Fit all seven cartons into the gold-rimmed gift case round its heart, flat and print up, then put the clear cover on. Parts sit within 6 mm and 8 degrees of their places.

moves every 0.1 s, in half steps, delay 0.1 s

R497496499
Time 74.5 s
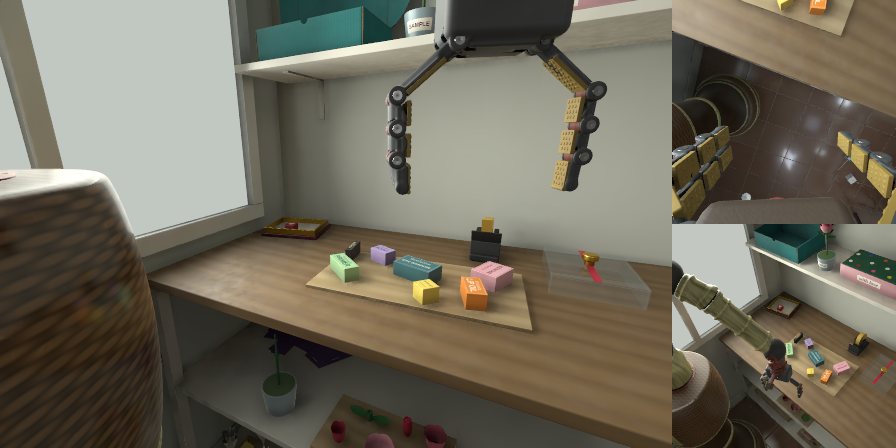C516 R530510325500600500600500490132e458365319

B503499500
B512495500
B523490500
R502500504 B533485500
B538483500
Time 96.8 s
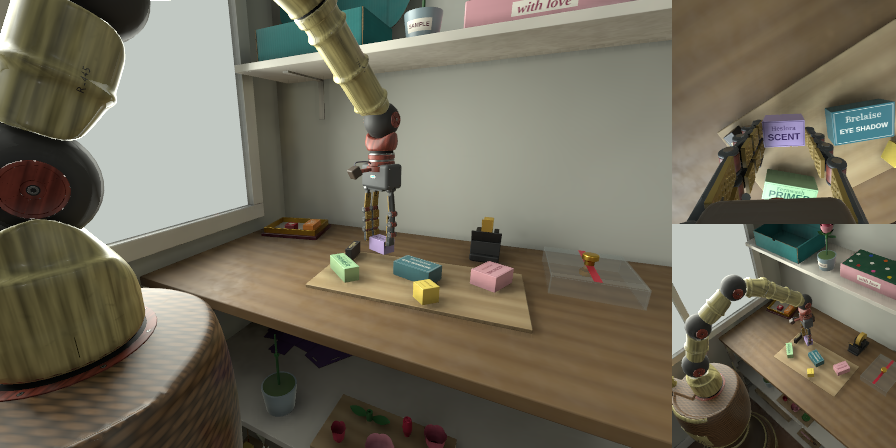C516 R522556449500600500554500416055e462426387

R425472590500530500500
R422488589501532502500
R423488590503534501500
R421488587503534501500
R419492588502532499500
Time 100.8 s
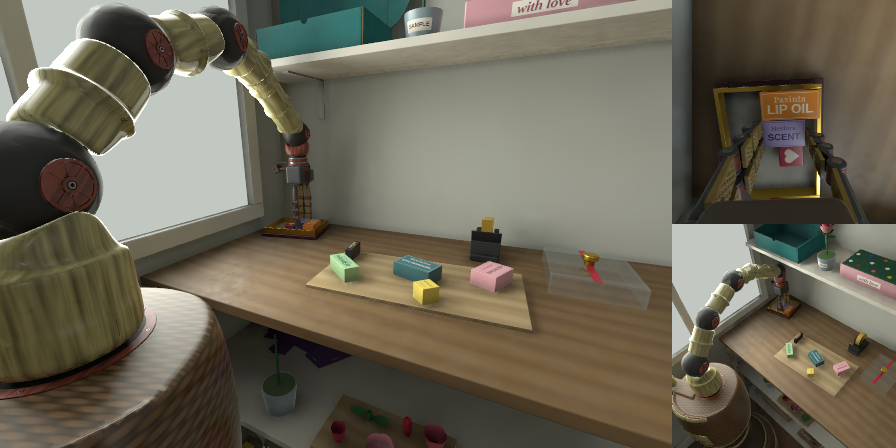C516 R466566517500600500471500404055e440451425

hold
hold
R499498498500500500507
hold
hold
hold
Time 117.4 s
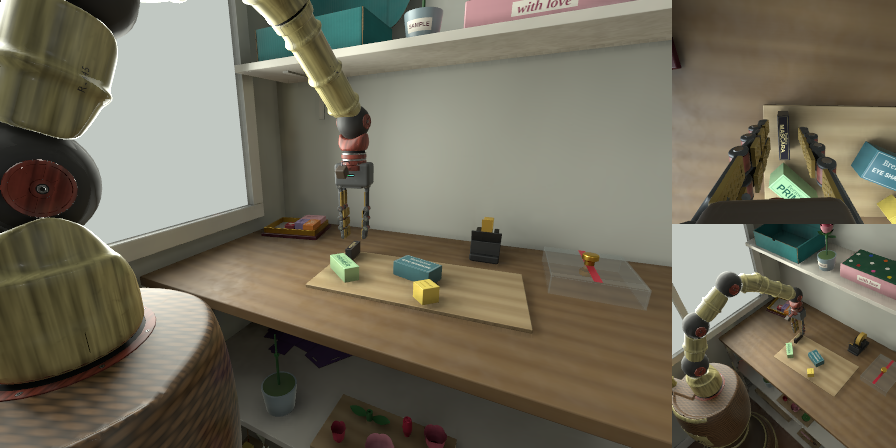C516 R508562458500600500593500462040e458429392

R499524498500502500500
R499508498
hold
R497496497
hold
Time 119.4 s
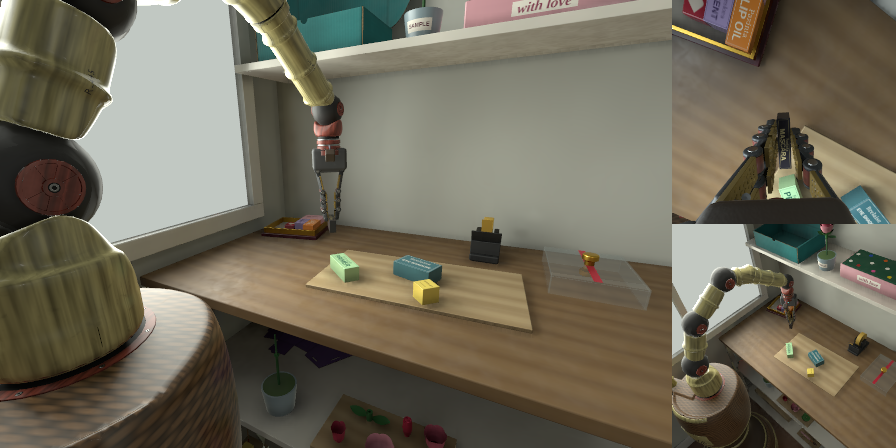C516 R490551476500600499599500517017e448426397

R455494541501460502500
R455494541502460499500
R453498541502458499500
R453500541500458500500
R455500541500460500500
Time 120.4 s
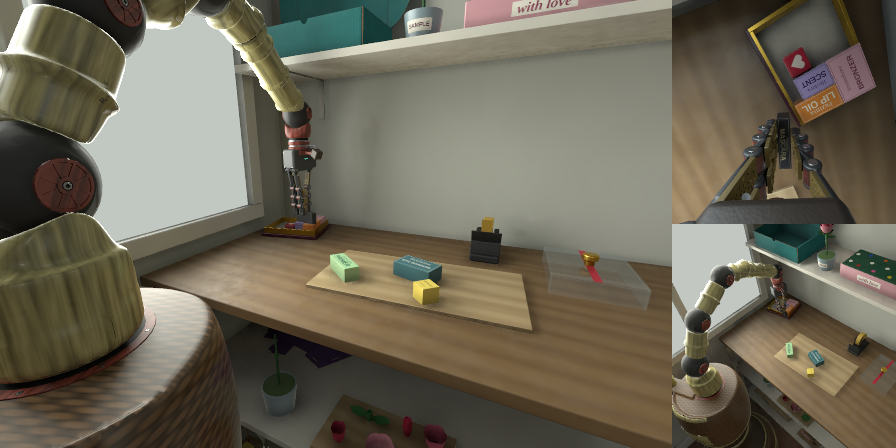C516 R468552498501600499564500577017e439433409

R455502541500458500500
R457502540501460502500
R459502536501464502500
R466500531502470499500
R477500522502478499500
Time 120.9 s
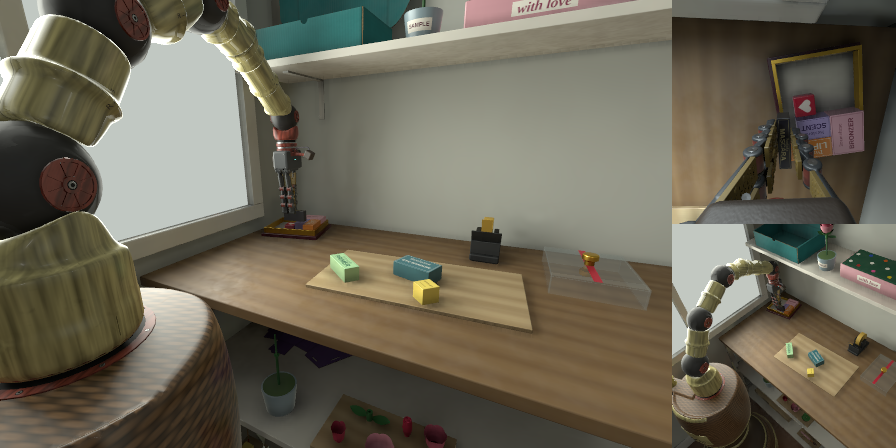C516 R458554508501600499535500594017e435438416

R485500511502486499500
R493498503501492502500
hold
hold
hold
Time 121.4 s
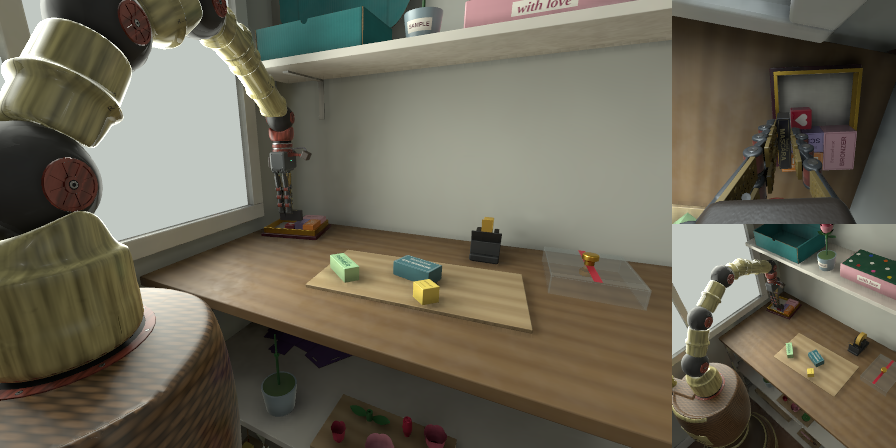C516 R456554510501600500529500596017e434439417

R501498497
hold
R504498498
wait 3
R498502496
R497510497501500497500
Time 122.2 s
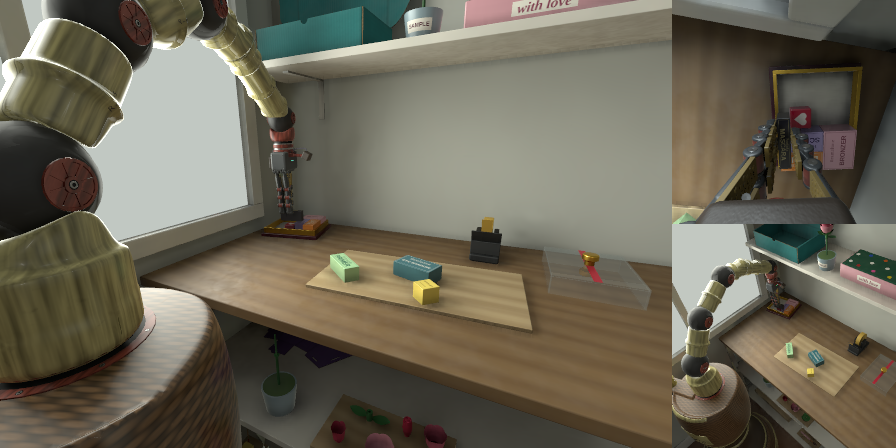C516 R456554510501600500529500596017e434439417

R497516497
R499516498
R502514499
R504512498
R502508499
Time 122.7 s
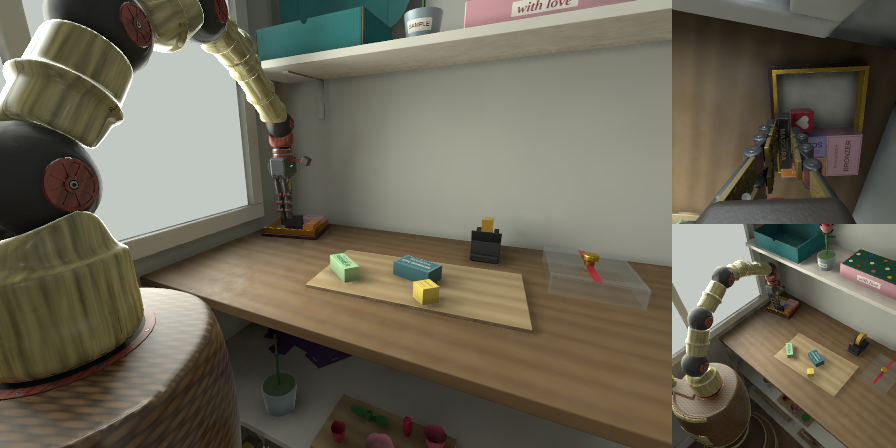C516 R456559510502600500529499596017e434441418

R502506499
R500504500
R500504500
R500508500
R499512498
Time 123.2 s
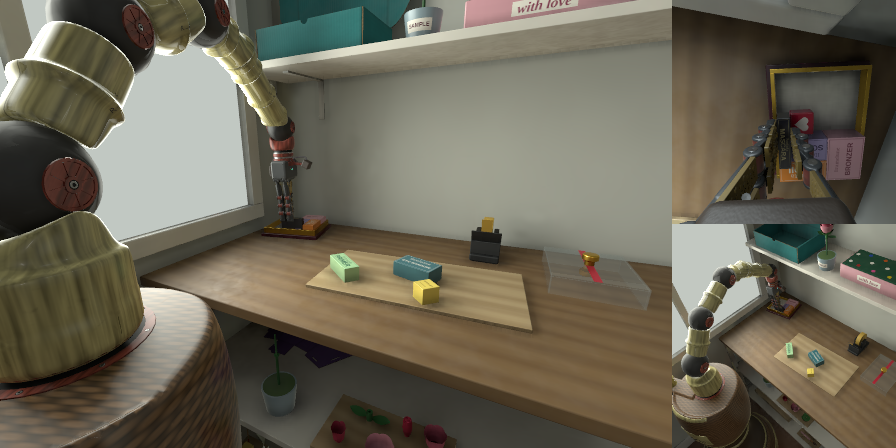C516 R457561510502600500529499596017e434442419

R501514497
R503512497
R503510497
R500508496
R500504496
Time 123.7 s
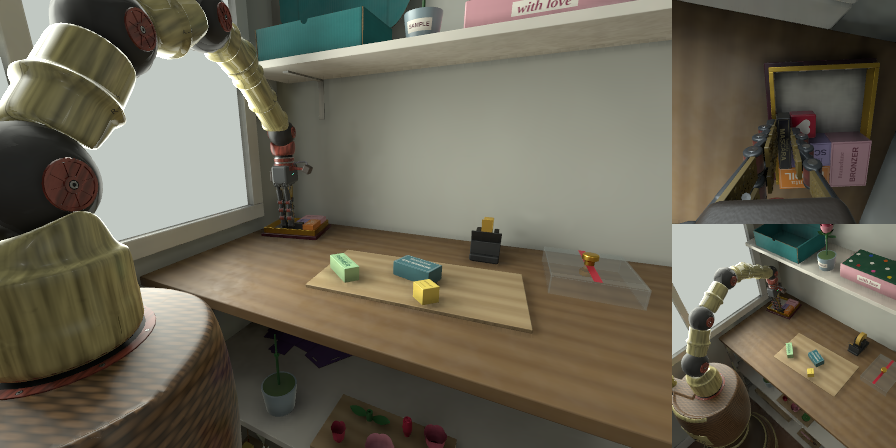C516 R457565510502600500529499596017e435444420

hold
hold
R499498498498500501506
hold
hold
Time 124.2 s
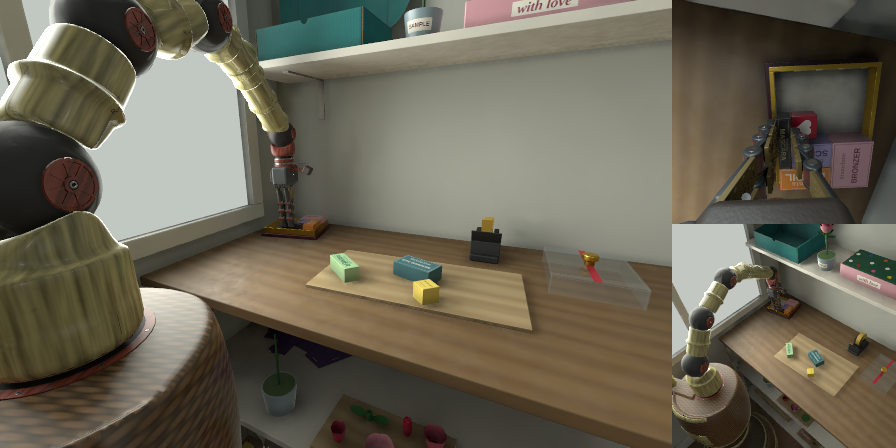C516 R457565510502600499529500596017e435444420

hold
hold
hold
hold
hold
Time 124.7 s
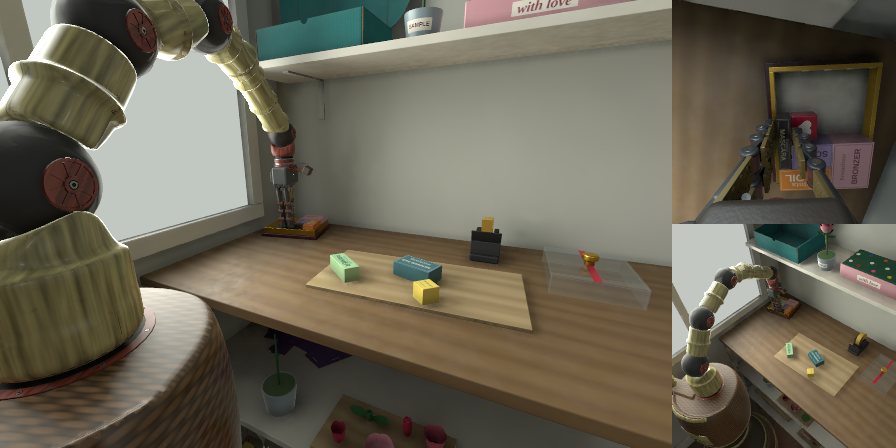C516 R457565510502600499529500596023e435444420

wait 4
R499472498
R503450492502502499535
R524438467502510499500
R546450433500518500500
R566466413499522503500
R571480406499524503500
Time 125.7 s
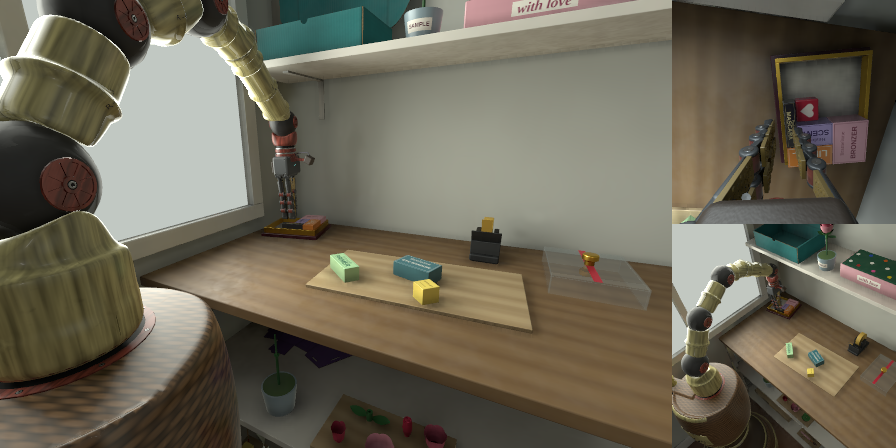C516 R462555502502600500536499593028e437434411

R572488403498524501500
R570488404499524498500
R569488405499524498500
R569490402500524500500
R569492402498524501500
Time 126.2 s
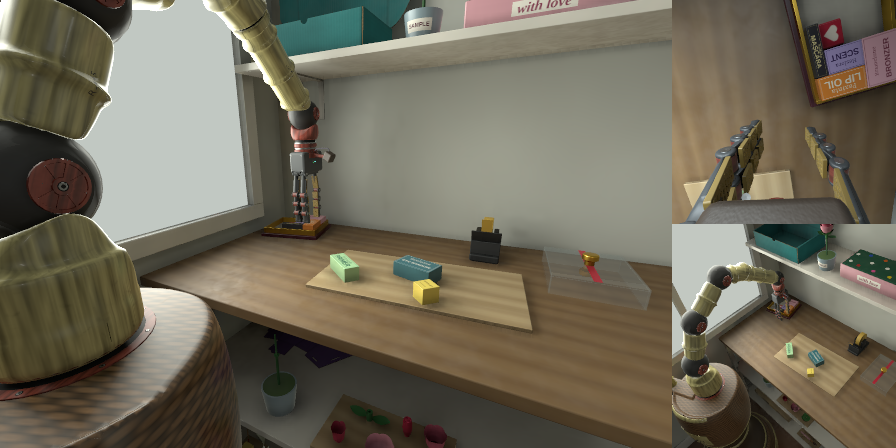C516 R480553478501600500555499584058e444425396

R570492404498524501500
R569494407497524499500
R569496405499524498500
R568500403500524500500
R568502403500524500500
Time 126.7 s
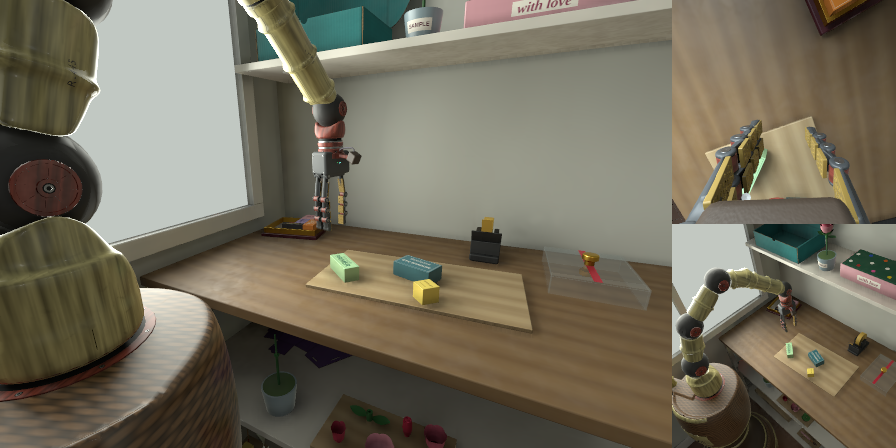C516 R498552454501600500571499570058e450420383

R568506403498524501500
R569510405497524499500
R569508407499524498500
R569508405499524498500
R568508403499524498500
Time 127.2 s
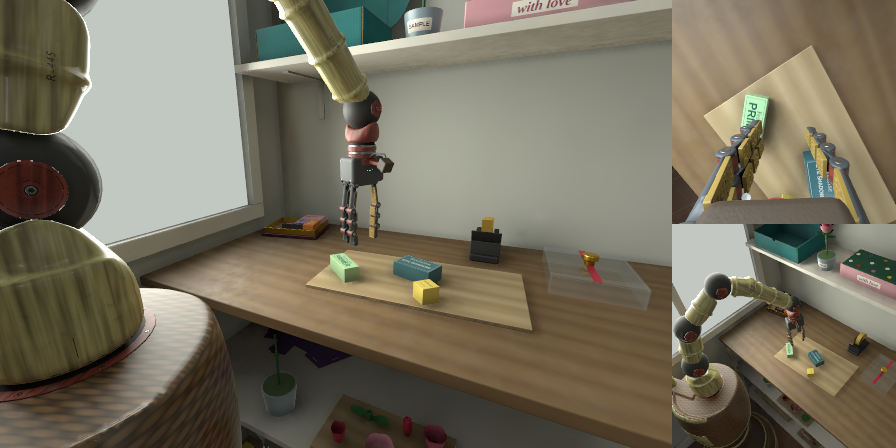C516 R515555430500600501584500554058e457418373

R568510403499524498500
R569510405499524498500
R567508406497524499500
R560508415497522499500
R552506426500518500500
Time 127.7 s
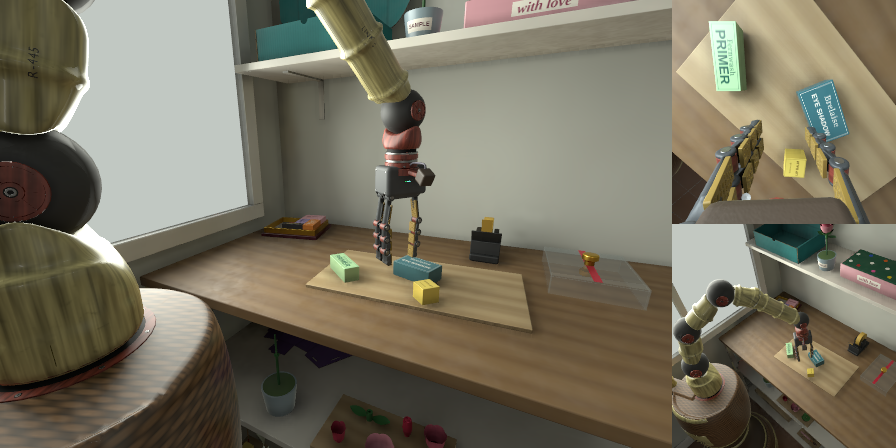C516 R532558406500600501594500535058e465420364

R538504448499514498500
R524502465499508498500
R509500485
hold
Re512498508
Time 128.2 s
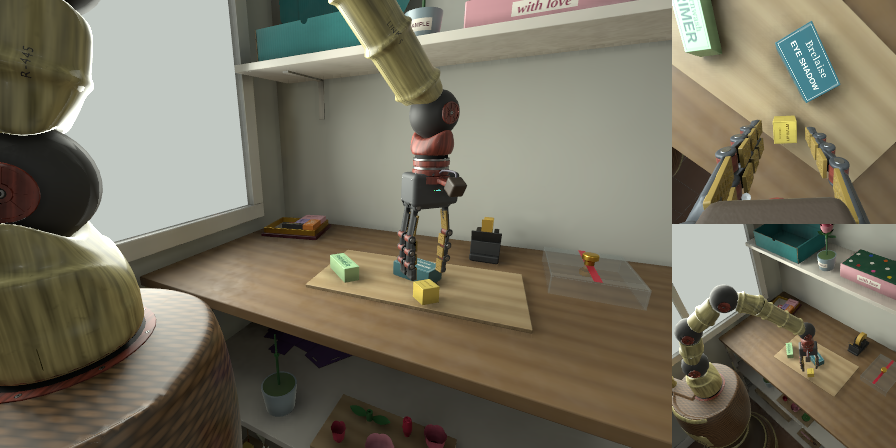C516 R539559397500600501596500527058e468421361

hold
hold
R499496498
R499506498
R500524500
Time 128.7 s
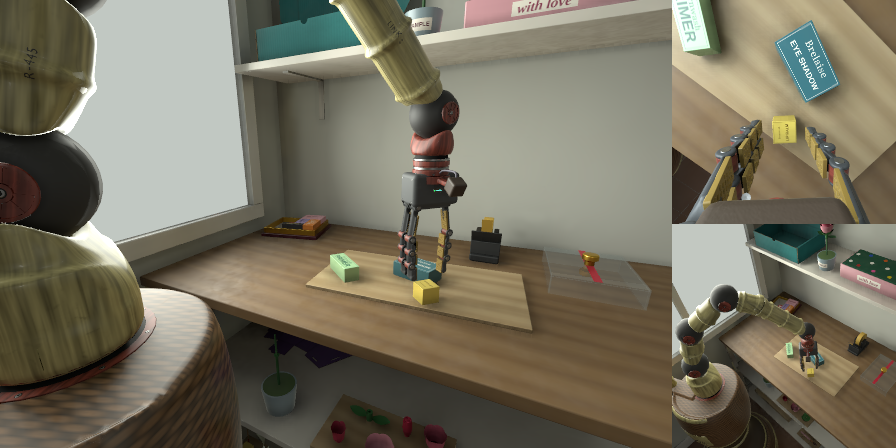C516 R539559397500600501596500528058e469420362

R498534501498502501475
R500528500
R500516500
hold
hold
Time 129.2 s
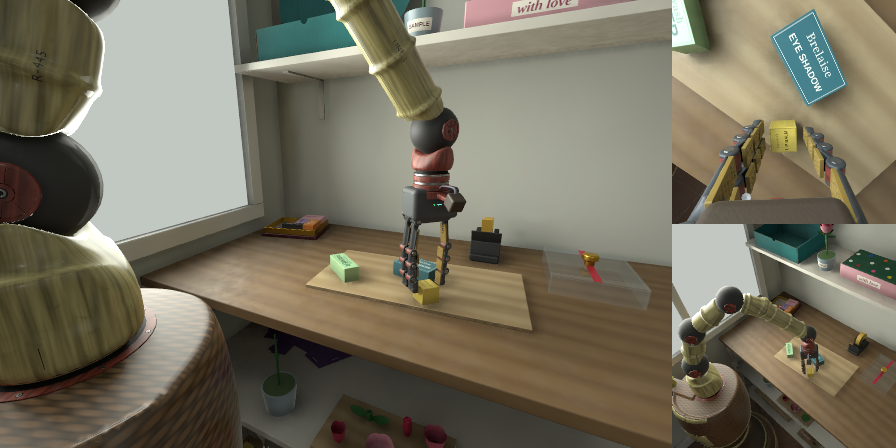C516 R540566397500600500596500527046e472424364

hold
hold
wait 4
R495496498
hold
hold
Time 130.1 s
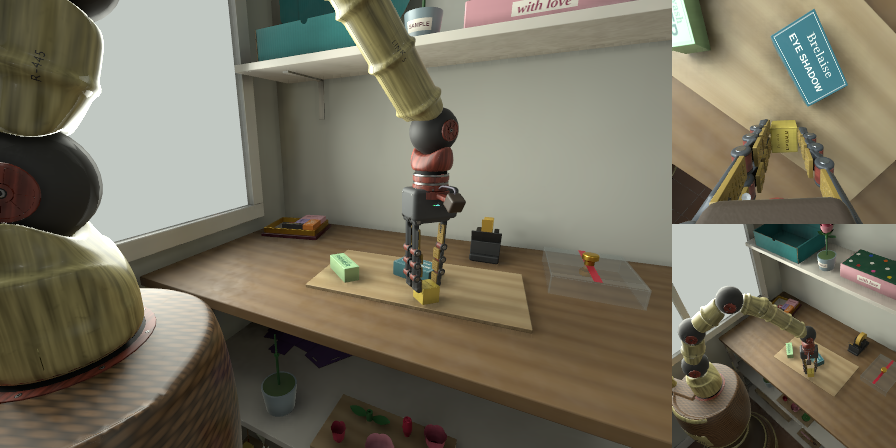C516 R539566397500600500596500527036e472423364

hold
R498468501
R493438508500498500500
R478420534501492497500
R455432560500486500500
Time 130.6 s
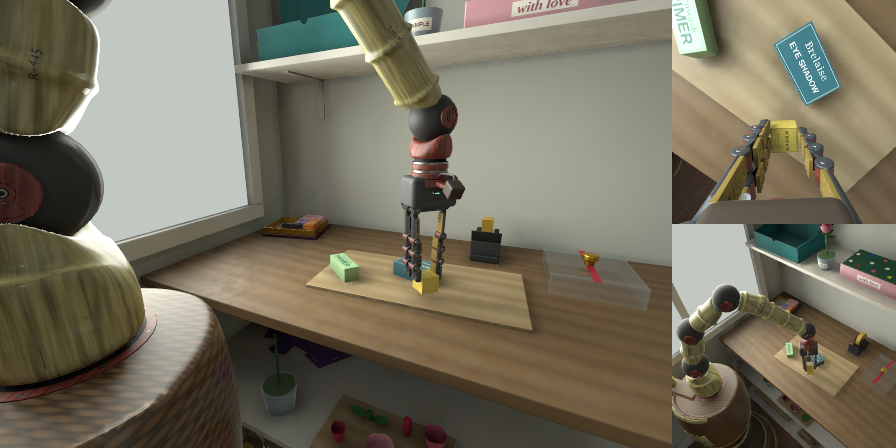C516 R538557400500600500596500529036e467419362

R442454584500482500500
R438474595498480501500
R435486598500478500500
R433488599501476502500
R433488599503476501500
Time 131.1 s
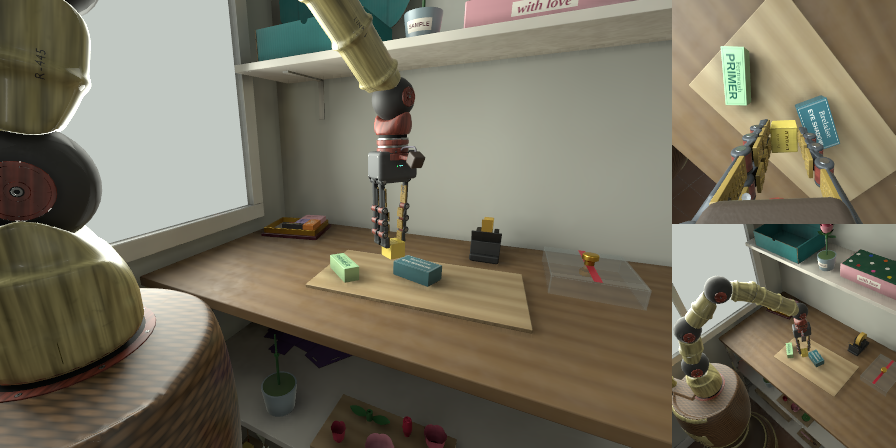C516 R523550423501600499589500545036e458417370

R433488599501478502500
R433490599501478502500
R433492599501478502500
R436494600503476501500
R436494600503476501500
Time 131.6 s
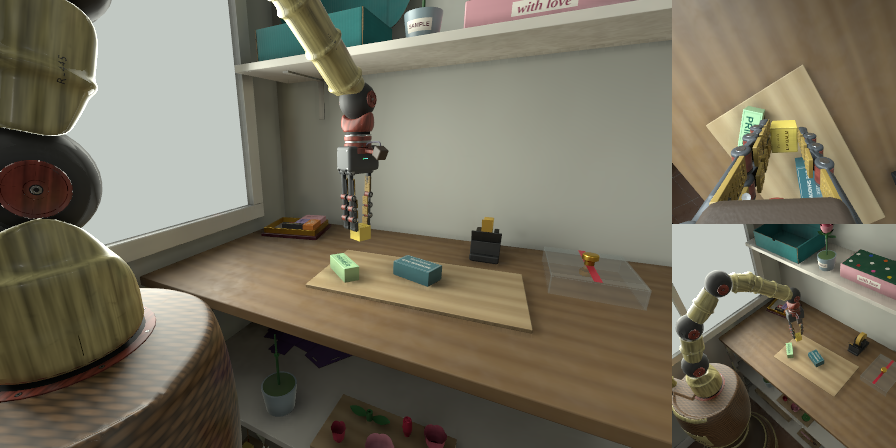C516 R507548448500600499579501562036e453419382

R433496599503478501500
R433496599502478499500
R433498599502478499500
R433498599503476501500
R435502598501476502500
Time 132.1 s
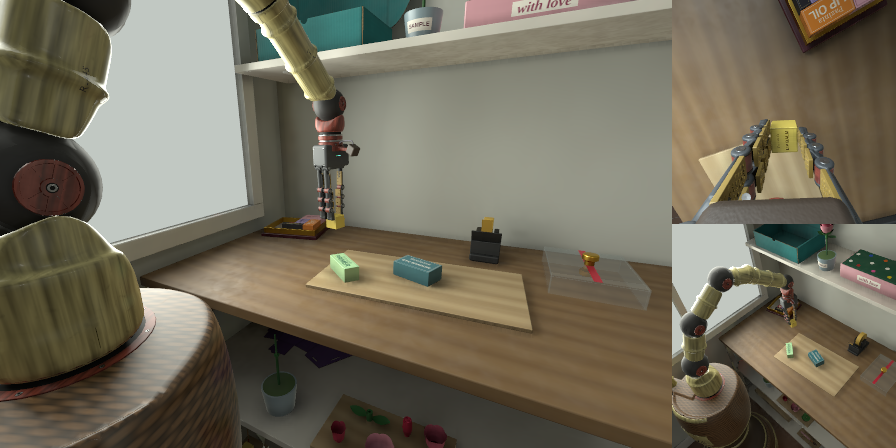C516 R491548474501600499565500576036e448424395

R435504598501478502500
R435506598502478499500
R433508599503478501500
R432508597503476501500
R435508598503478501500
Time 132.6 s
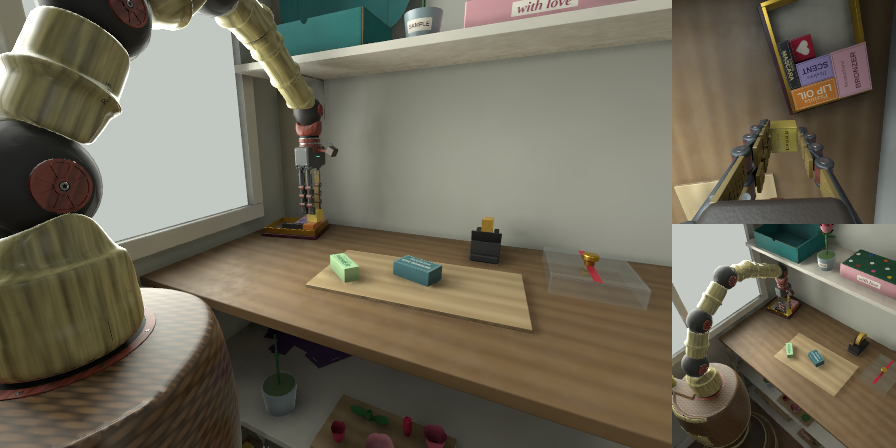C516 R475551499500600499549501587036e443435411

R434508596502478499500
R436508595502478499500
R443508586503478501500
R451508575503482501500
R465504553503488501500
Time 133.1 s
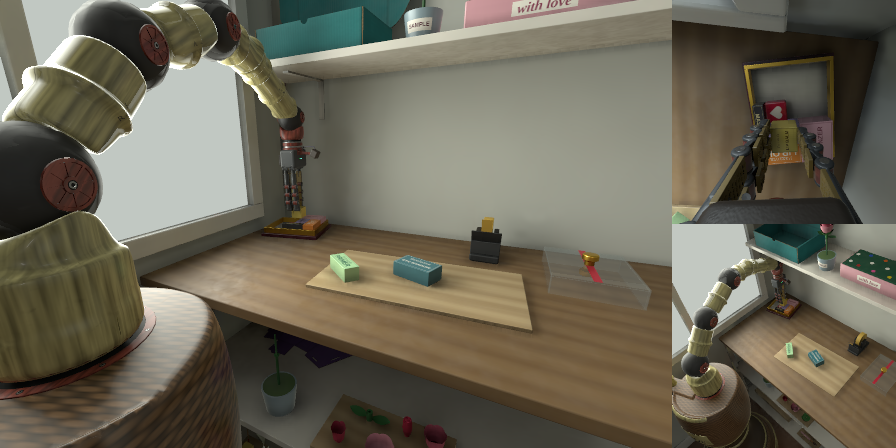C516 R460554522501600499532501595036e437449426

R477502532502492499500
R490498511
hold
hold
R504496498501500502500
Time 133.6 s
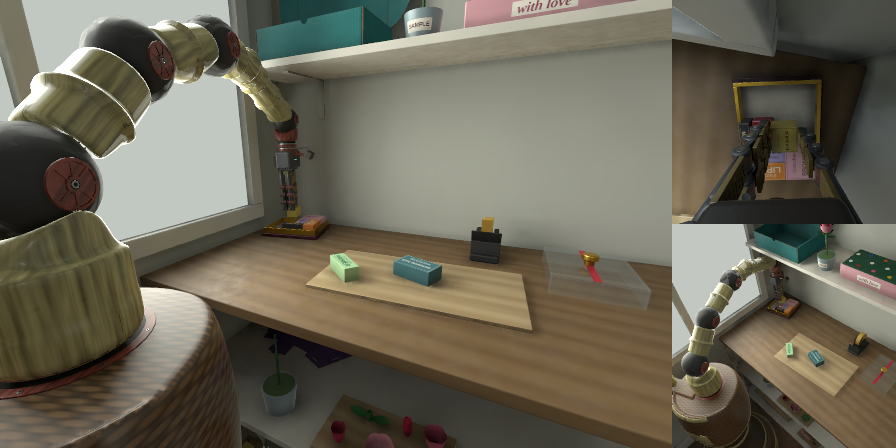C516 R457554527501600500528500596036e435453428

hold
hold
R502498499
R506500499501502502500
R506502499
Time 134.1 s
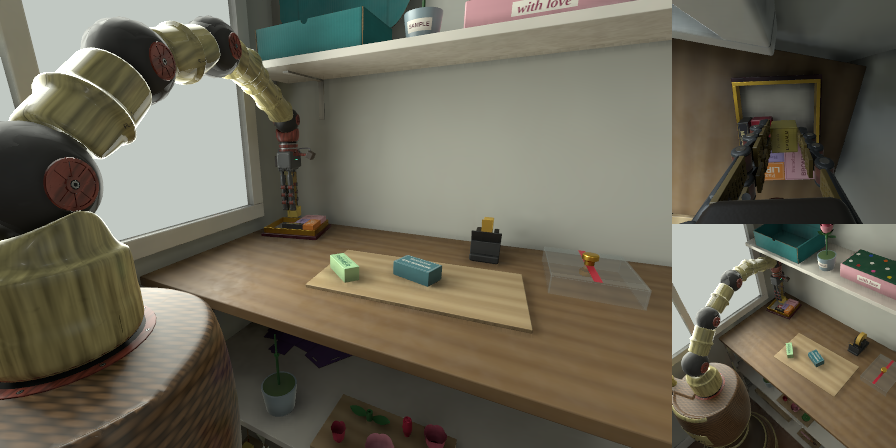C516 R458555527500600500529500596036e436454429

R504504498
R499508498
R498514496
R500518496
R500518496
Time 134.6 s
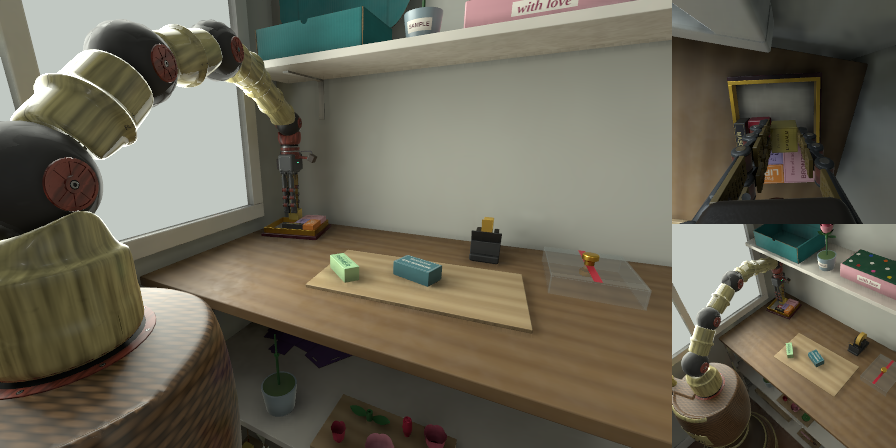C516 R459558527500600500529500596036e436455430

R501518497
R501518497
R500518496
R501516493
R501512493
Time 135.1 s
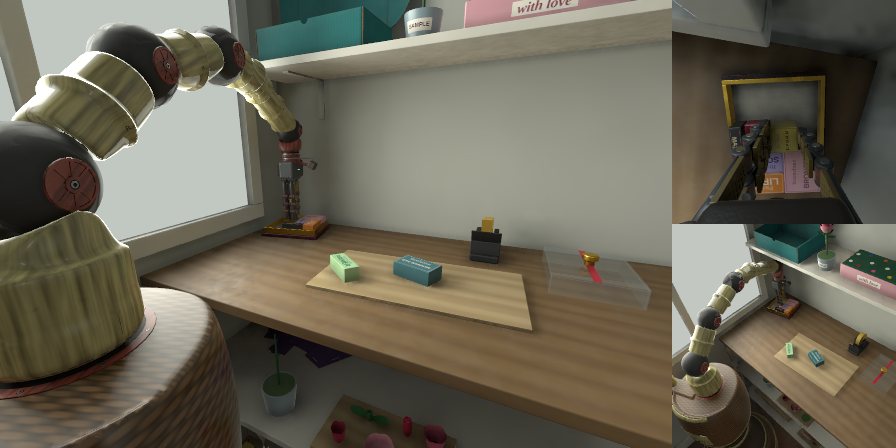C516 R459564527499600500529501596036e437457430

R500508496
hold
hold
R499498498500500500507
hold
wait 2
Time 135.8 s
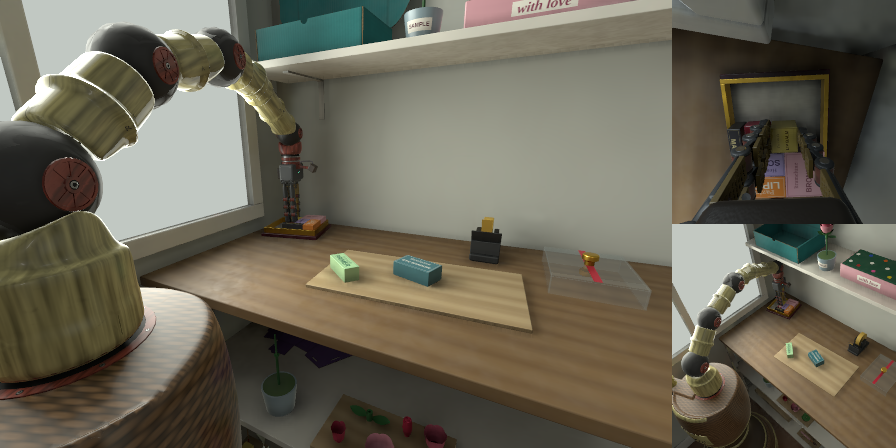C516 R459565527500600500529500596036e437458430

hold
R501496497
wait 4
R501496497
hold
hold
hold
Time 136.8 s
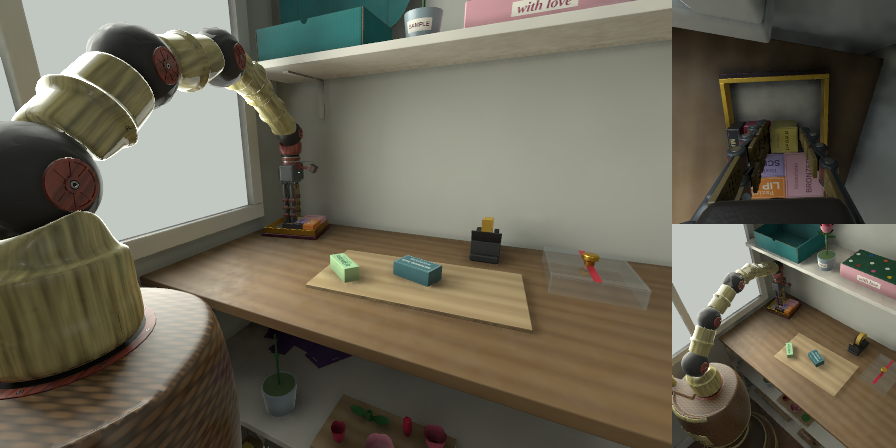C516 R459565527500600500529500596043e437458430

R501474497
R503452492500502500516
R516440462500510500500
R530450427500520500500
R543466401500526500500
R546478395498530501500
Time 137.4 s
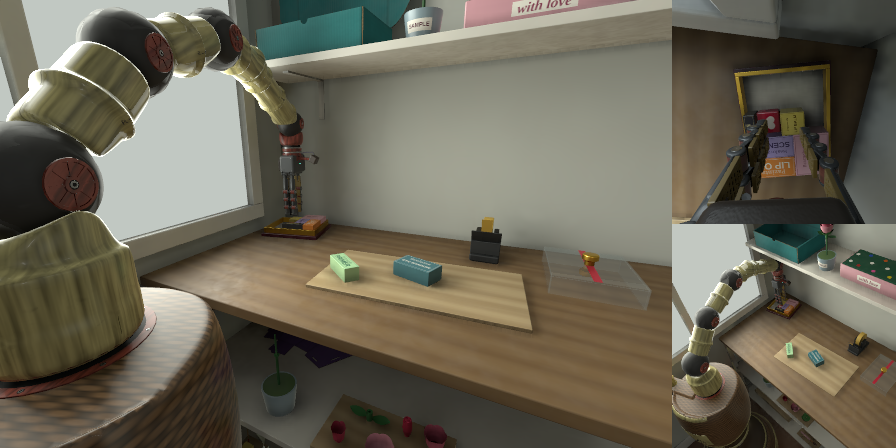C516 R463556518500600500538500593043e439444421

R545488391498530501500
R546490393498530501500
R546490393498528501500
R546494393497528499500
R546498393497530499500
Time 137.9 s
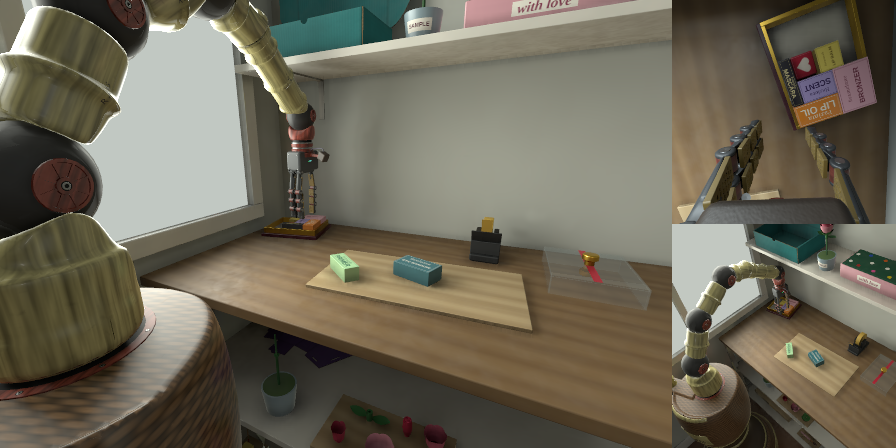C516 R474553491499600501560500580059e442430404

R546504393497530499500
R546508393498530501500
R546508393500530500500
R546508393499530498500
R545508391497528499500
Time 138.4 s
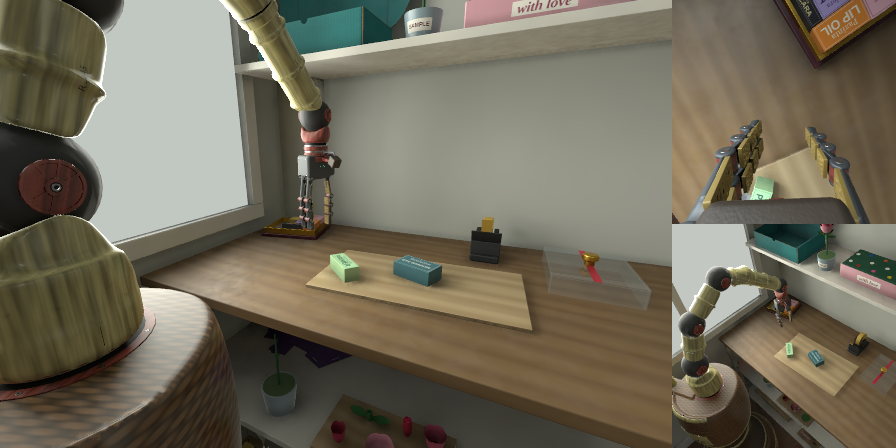C516 R486555465499600501579500562059e446422389

R543508392497528499500
R543508397497528499500
R539506407499526498500
R533504419497522499500
R522504442497516499500
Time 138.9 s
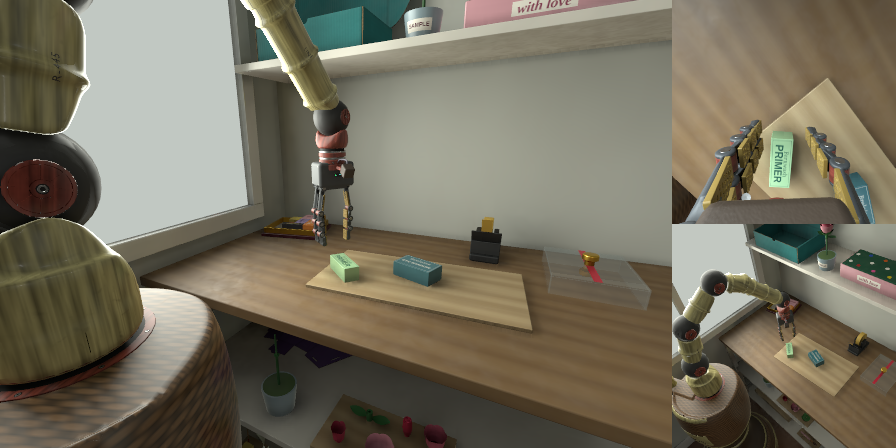C516 R496558440499600501591500542059e449418377

R512502464497510499500
R503500483
R502498495500502500500
R499496498
hold
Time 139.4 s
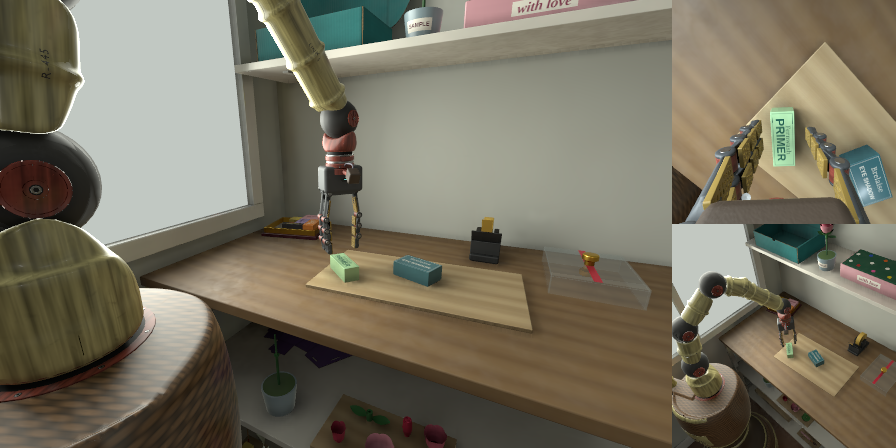C516 R499559433499600500593501536059e450417375

hold
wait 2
R498496501
hold
hold
R497498497
